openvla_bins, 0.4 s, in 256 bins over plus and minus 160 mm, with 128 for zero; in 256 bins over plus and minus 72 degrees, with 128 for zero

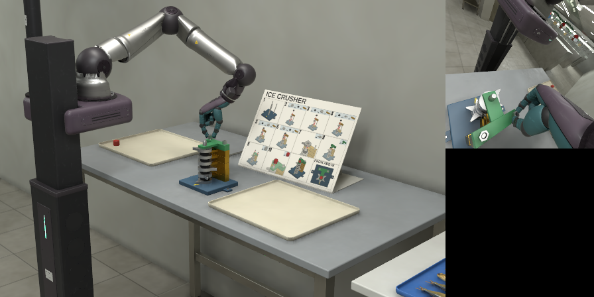R -42 -50 2333, 0 95 30, -98 -6 18, 1, tips 16 35 124, 16 58 125, 7 45 63, -10 43 56, -22 42 51. Base. Camera 813, 0 -95 -30

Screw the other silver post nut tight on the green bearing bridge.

128 126 127 128 89 116 32 128 118 129 128 138 129 128 129 130 128 126 131 128 128 128 128 128 128
